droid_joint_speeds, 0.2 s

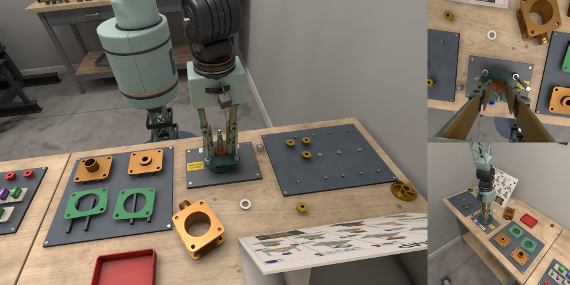R joints 68 44 119 1 18 21, 277 -620 80, 0 0 -100, -100 1 0, 36. Torso joints 243. Camera 234 -1087 563, 4 70 -71, 99 -12 -7

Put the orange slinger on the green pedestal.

[0.00, 0.00, 0.00, 0.00, 0.00, 0.00, 0.73, 0.000]
